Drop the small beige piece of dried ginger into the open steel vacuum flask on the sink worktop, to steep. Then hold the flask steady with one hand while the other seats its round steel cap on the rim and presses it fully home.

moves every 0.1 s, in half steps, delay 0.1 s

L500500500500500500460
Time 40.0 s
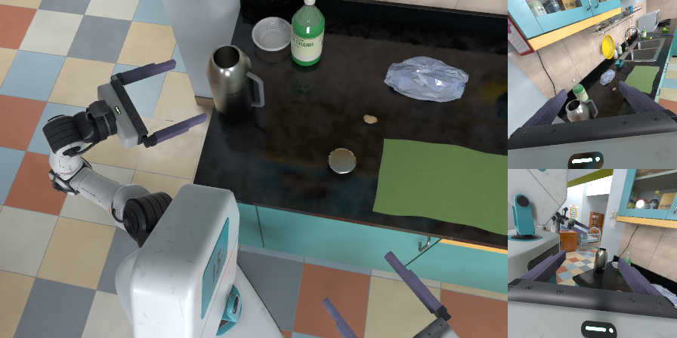C567 R540703281443507582582501557128e569770205 L460705380580529553549519415128e378754353

L504504502498500501460
L512510506498502501460
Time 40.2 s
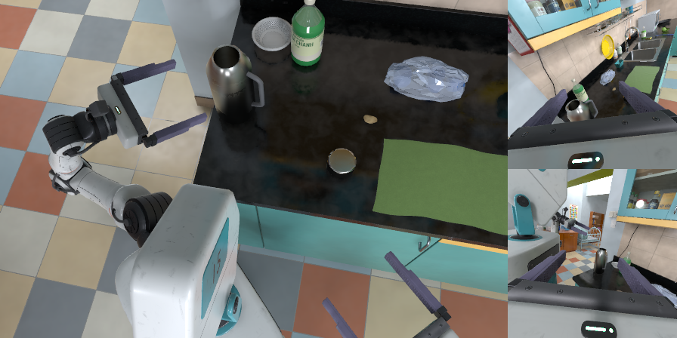C567 R540703281443507582582501557128e569770205 L460705380580530553549518415128e378754353

L529520513498506504500
L545532522495508506500
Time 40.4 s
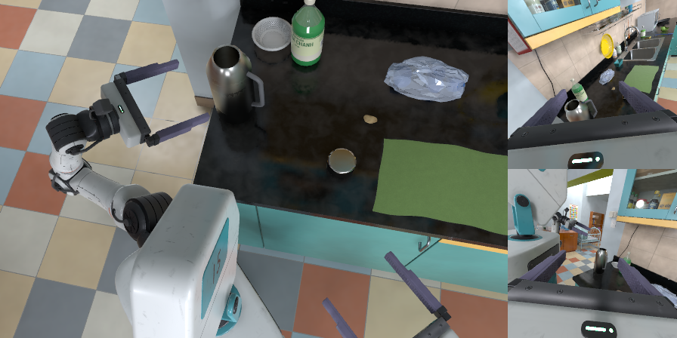C567 R540703281443507582582501557128e569770205 L463707381581531551547518414109e378754352

L561546530493508510460
L575556535491510511463e498480514
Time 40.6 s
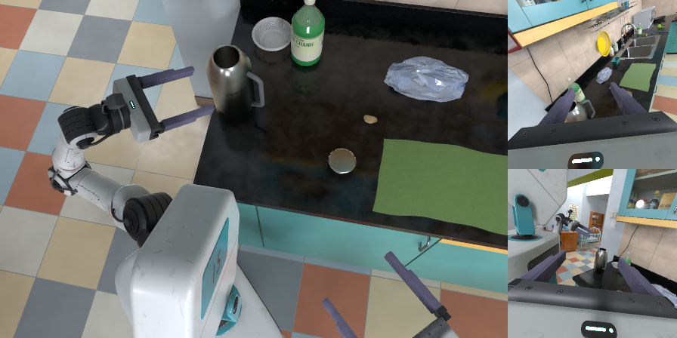C567 R540703281443507582582501557128e569770205 L470712384581536547544517412069e377753352

L581562537491512511500e504470522
L581564537489514513500e504464529
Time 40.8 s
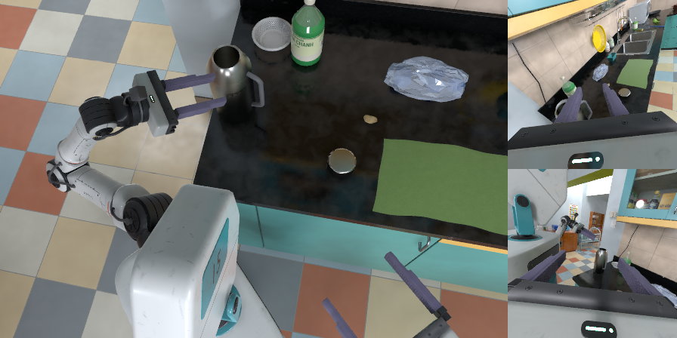C567 R540703281443507582582501557128e569770205 L479718388581541542539516409051e377750355

L582564535489514513500e510456537
L582564535491512511500e517454544
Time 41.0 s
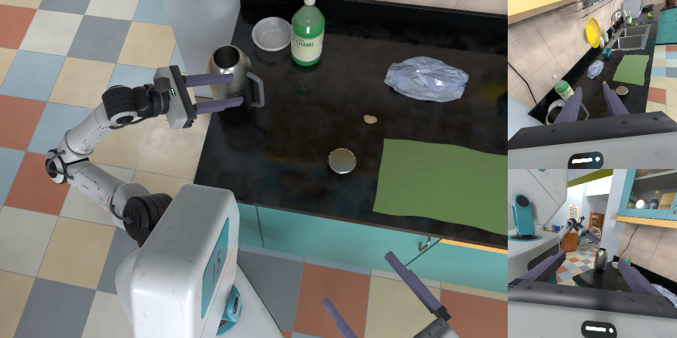C567 R540703281443507582582501557128e569770205 L488725392581547535533514406051e378745359

L582566535491512511500
L581568533489512513500
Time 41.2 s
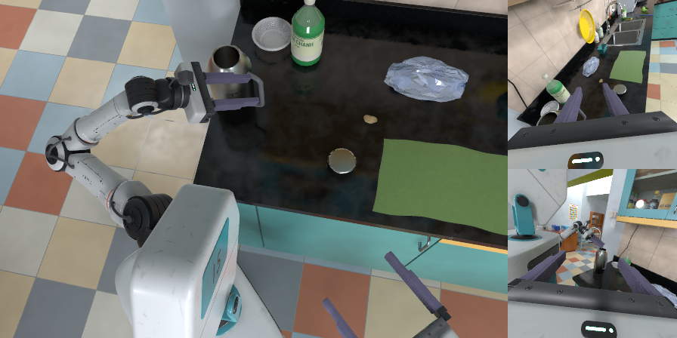C567 R540703281443507582582501557128e569770205 L497733396580552530528512405051e381739364

L581568530491514514500
L581568530491514514500
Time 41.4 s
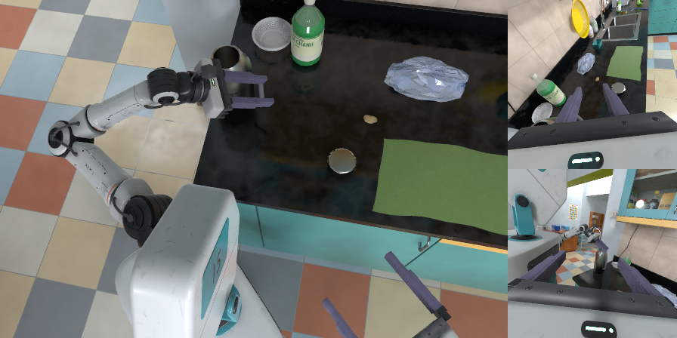C567 R540703281443507582582501557128e569770205 L503738398579556525523510403051e383736367

L581568530491512511500
L581568530493508507500
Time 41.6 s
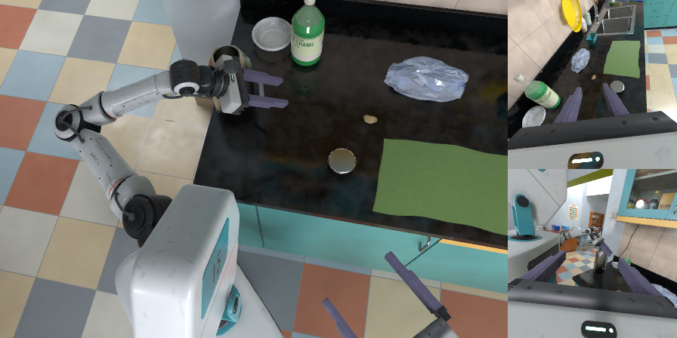C567 R540703281443507582582501557128e569770205 L512746401577561518518507402051e388731374

L580568529495506506500
L580568529498504504500
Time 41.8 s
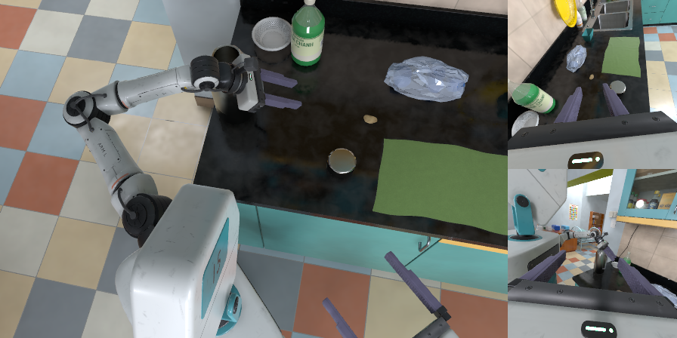C567 R540703281443507582582501557128e569770205 L523755405576564513514504401051e399724382

L583568529500502503500
L582568527498502501500e582476535
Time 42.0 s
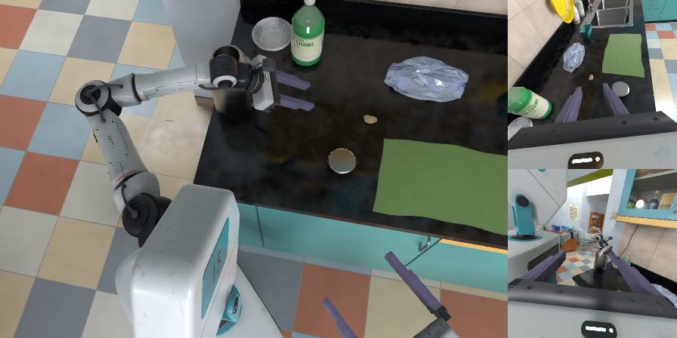C567 R540703281443507582582501557128e569770205 L532763408575565512512504401051e407722386

L580570526497502502500e587476531
L580568526498502501500e592490528
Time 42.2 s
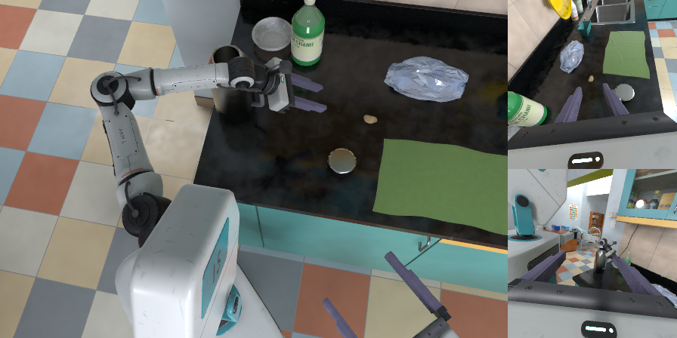C567 R540703281443507582582501557128e569769205 L541770411574566510511503401051e417719390

L581572523500502503500e595504522
L581572523497504502500e598510516
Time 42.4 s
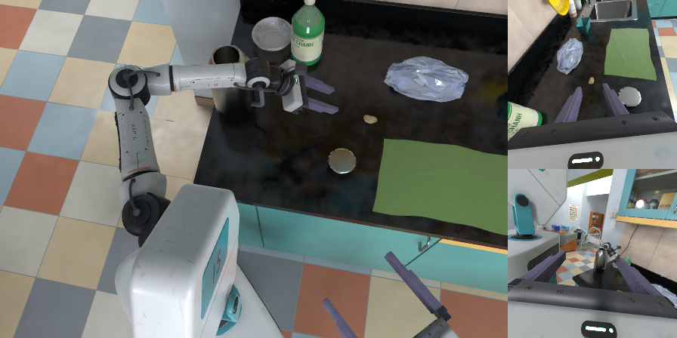C567 R540703281443507582582501557128e568769205 L549779413574567509510502401051e427719392

L581570523497504502500
L580570521
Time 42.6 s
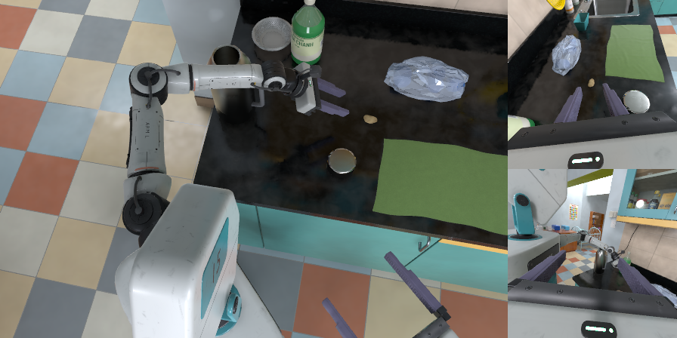C567 R540703281443507582582501557128e569770205 L558786415573568506508501400051e438721393

L575566518500502503500
L563558516
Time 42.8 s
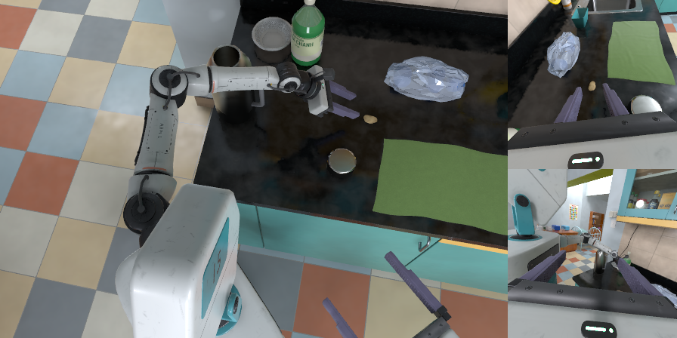C567 R540703281443507582582501557128e569770205 L566794417572569505507501400051e448725393

L548542512498500501500
L530526508
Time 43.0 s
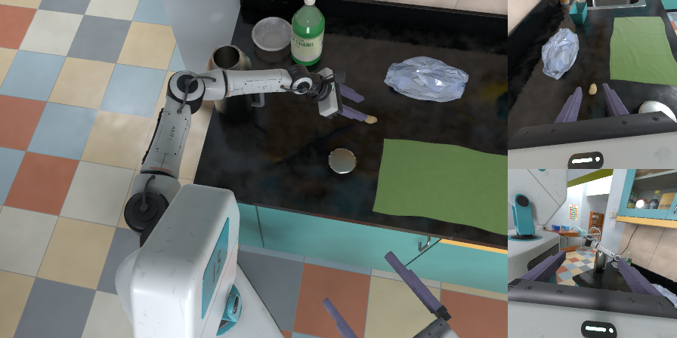C567 R540703281443507582582501557128e569769205 L571799418571570505507500400051e455729392

L517512503
L506506501
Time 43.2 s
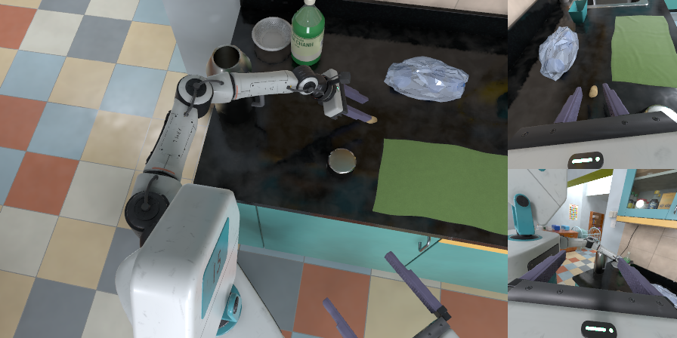C567 R540703281443507582582501557128e569769205 L573801419572570505507500400051e457731391

hold
hold
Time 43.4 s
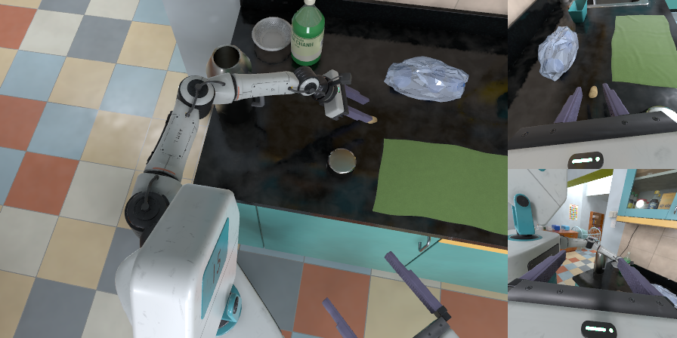C567 R540703281443507582582501557128e569770205 L573801419572570505507500400051e457731391

hold
L504506502
L508516501
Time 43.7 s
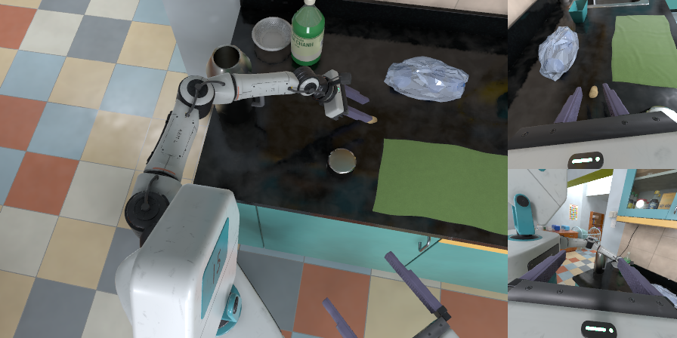C567 R540703281443507582582501557128e569770205 L573801419572570505507500400051e458731391

L517530500
L526540501
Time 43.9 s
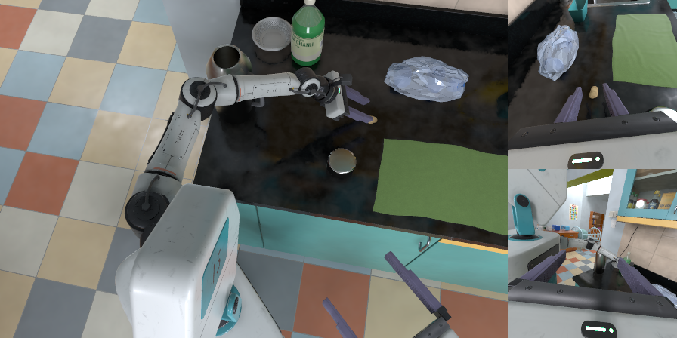C567 R540703281443507582582501557128e569770205 L575804419572570505507500400051e460734390

L526544501
L521540502
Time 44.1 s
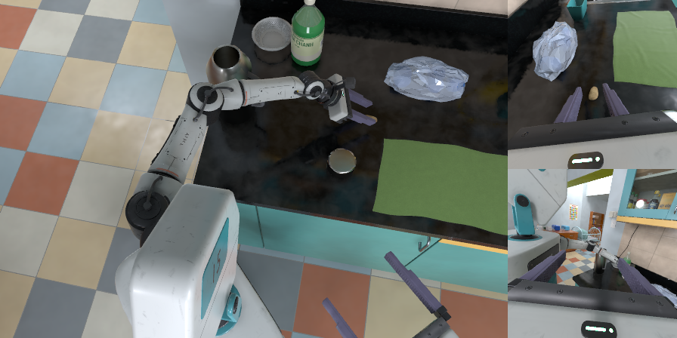C567 R540703281443507582582501557128e569770205 L578809419572570505507500400051e464738388

L515530504
L510522500
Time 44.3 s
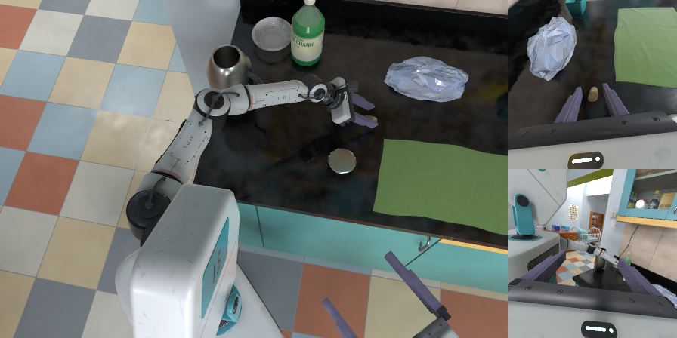C567 R540703281443507582582501557128e569770205 L580813419572570505507500400051e467741386

hold
hold
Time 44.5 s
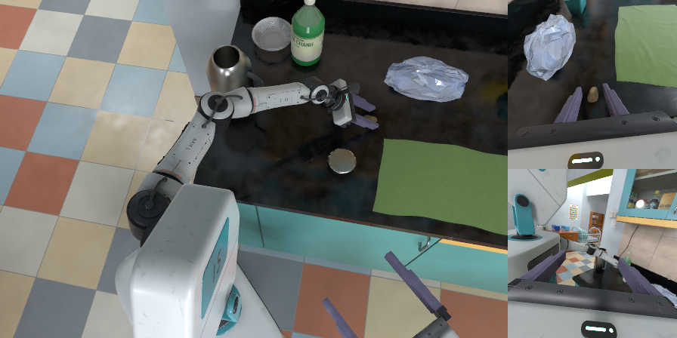C567 R540703281443507582582501557128e569770205 L580814419572570505507500400051e468742386

hold
L501500502500500500496
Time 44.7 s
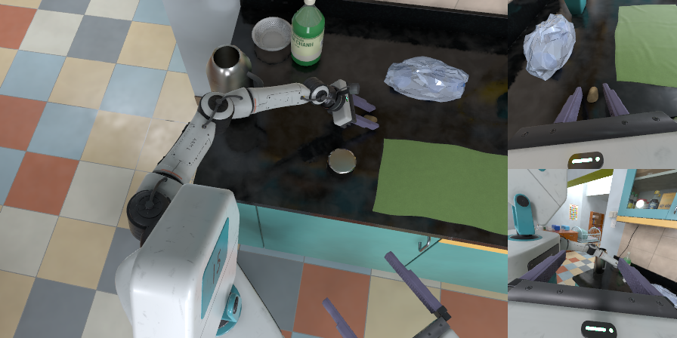C567 R540703281443507582582501557128e569770205 L580814419572570505507500400051e468741386

hold
hold
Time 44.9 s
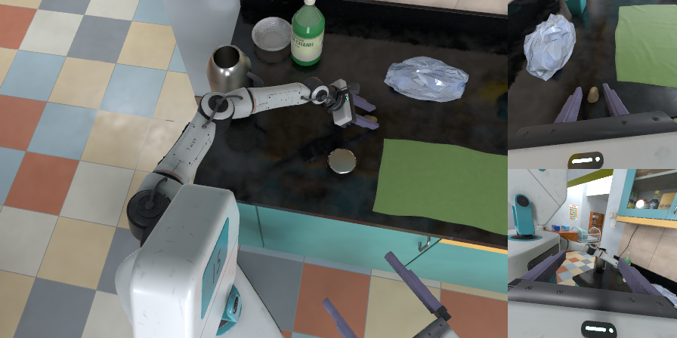C567 R540703281443507582582501557128e569770205 L580814419572570505507500400050e468742386

hold
L500500500500500500496
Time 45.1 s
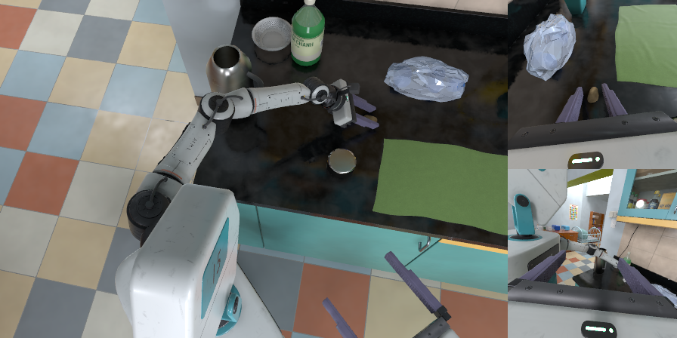C567 R540703281443507582582501557128e569770205 L580814419572570505507500400047e468742386

hold
L500500500500500500496
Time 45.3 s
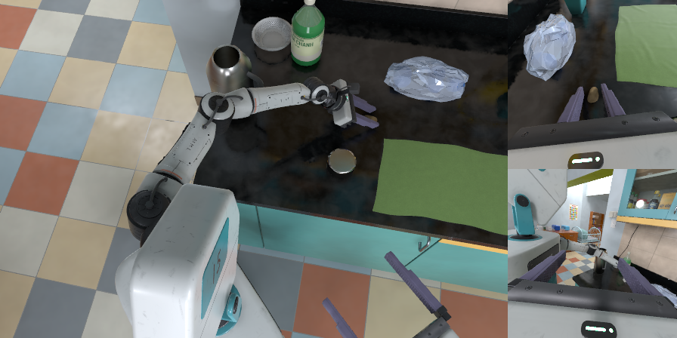C567 R540703281443507582582501557128e569770205 L580814419572570505507500400043e468742386

hold
L500500500500500500496
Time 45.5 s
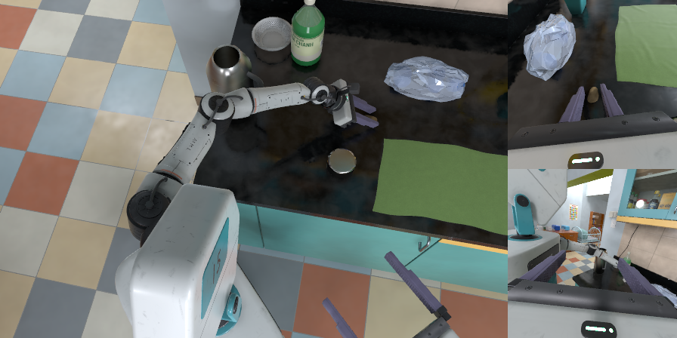C567 R540703281443507582582501557128e569770205 L580814419572570505507500400039e468742386

hold
L500500500500500500496
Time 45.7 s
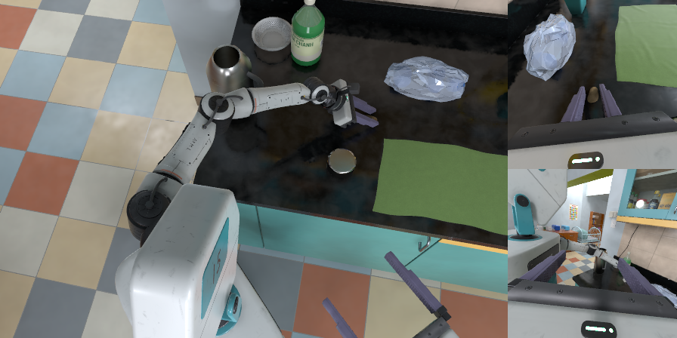C567 R540703281443507582582501557128e569770205 L580814419572570505507500400035e468742386

hold
L500500500500500500496
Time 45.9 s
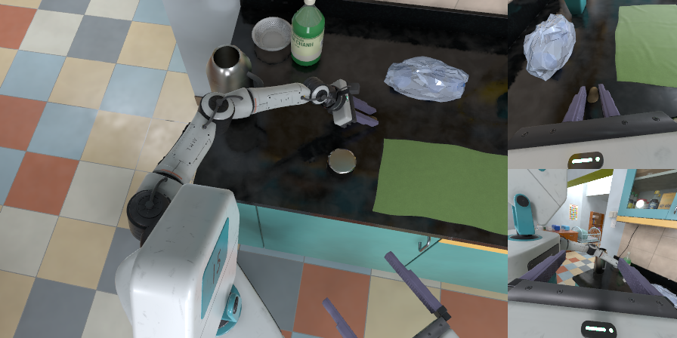C567 R540703281443507582582501557128e569770205 L580814419572570505507500400031e468742386

hold
L500500500500500500496
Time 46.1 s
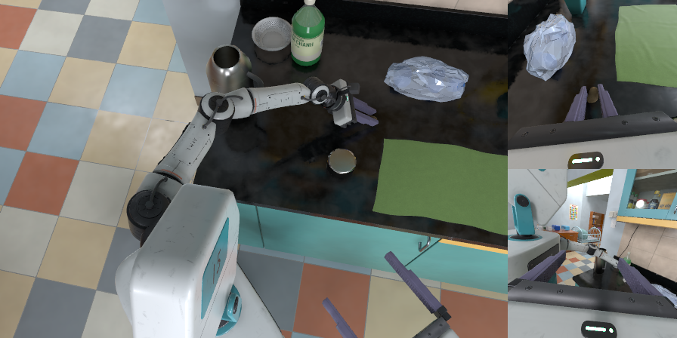C567 R540703281443507582582501557128e569770205 L580814419572570505507500400027e468742386

hold
L500500500500500500496
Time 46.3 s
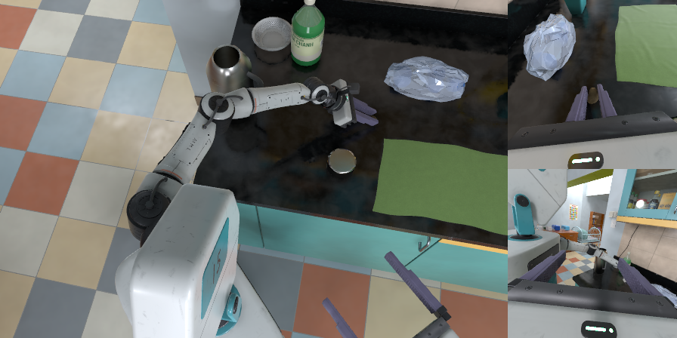C567 R540703281443507582582501557128e569770205 L580814419572570505507500400024e468742386

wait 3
L500490500
L498474501
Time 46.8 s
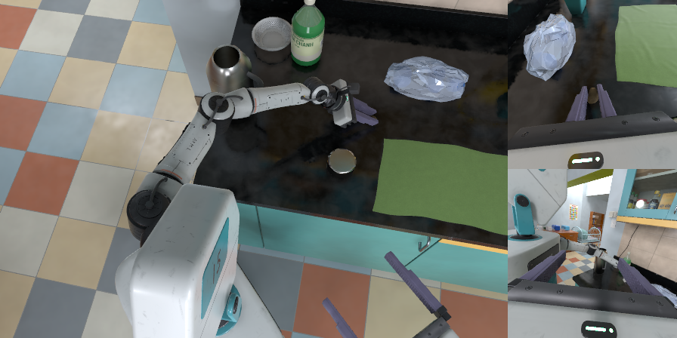C567 R540703281443507582582501557128e569770205 L580814419572569505507500400024e468741386

L494452502502496499500
L486434501500494497500
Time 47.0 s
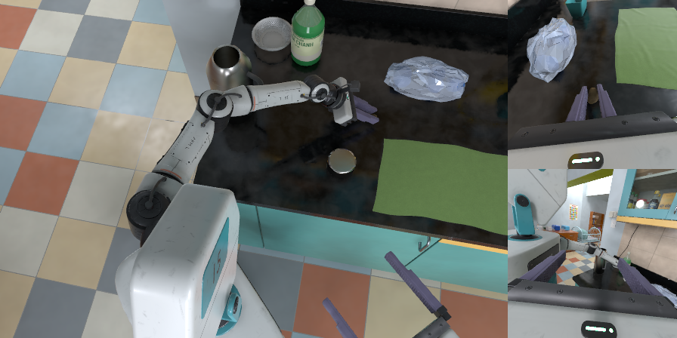C567 R540703281443507582582501557128e569770205 L580809420572569506508500400024e466737388

L467420499500494497500
L447414499500494497500
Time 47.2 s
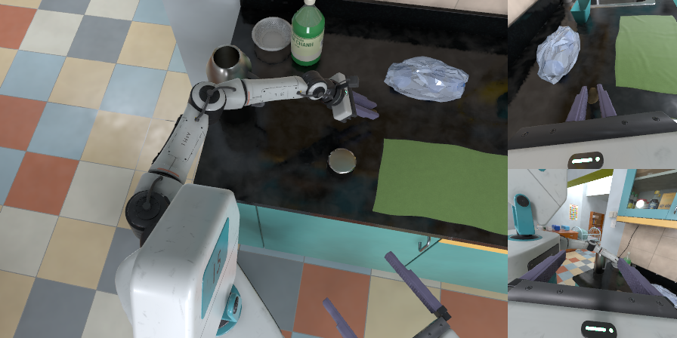C567 R540703281443507582582501557128e569770205 L577800420573568508511501401024e460731390

Re500502500 L432416498499494498500e417430518
L426422497499494498500
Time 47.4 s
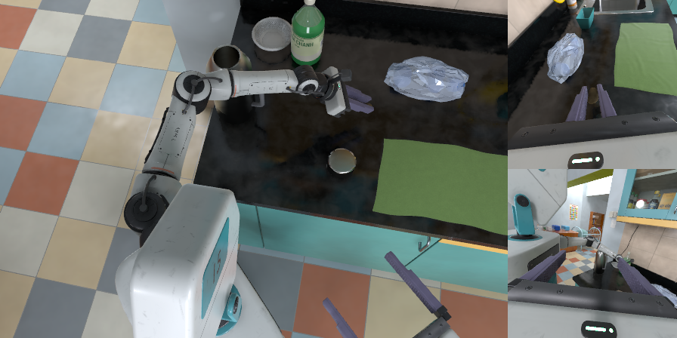C567 R540703281443507582582501557128e569770205 L570791420573567510513501401024e451723393

L423424496499494498500
L422426497499494498500
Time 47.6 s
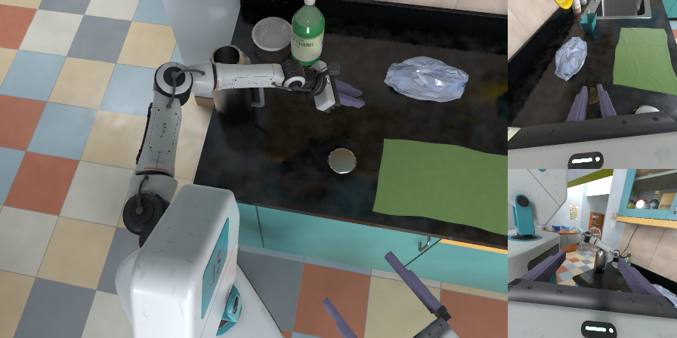C567 R540703281443507582582501557128e569770205 L561782419574567512516501401024e441718393

L420424499500494497500
L422424497500494497500
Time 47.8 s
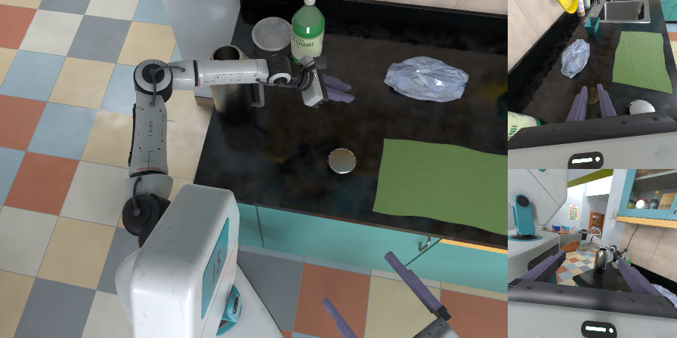C567 R540703281443507582582501557128e569770205 L553774419574566514519501402024e431716392

L422424497500494497500
L420426499500492500500
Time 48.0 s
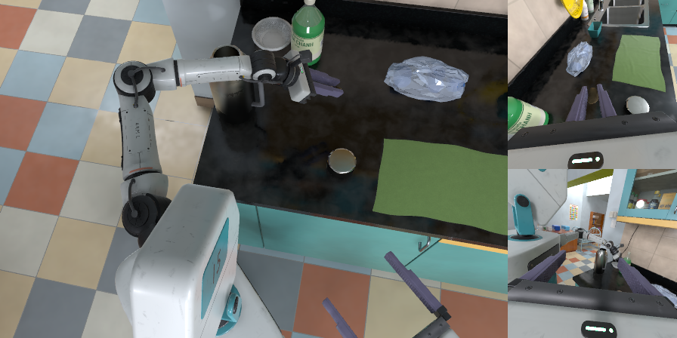C567 R540703281443507582582501557128e569770205 L544766419575564517521501402024e421716391

L416430499500492500500
L413434499500494497500
